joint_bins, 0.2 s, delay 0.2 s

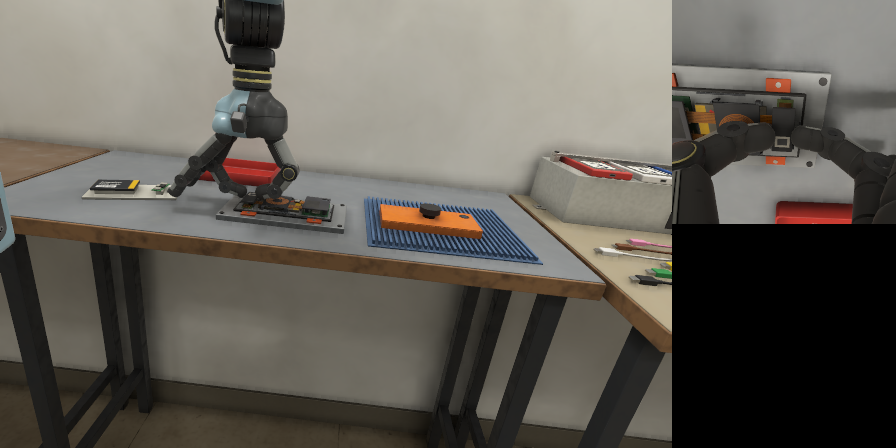R joints 61 39 37 120 139 -35 110, 540 -286 29, 0 0 -100, 25 97 0, 14, tips 0 -20 158, 30 118 162, 0 17 160, -30 119 162. Torso joints 475. Camera -128 -285 254, 90 -21 -37, -19 -98 10

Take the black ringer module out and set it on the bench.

128 127 129 128 129 128 128 0 128 128 128 128 124 130 128 128 128 128 124 130 128
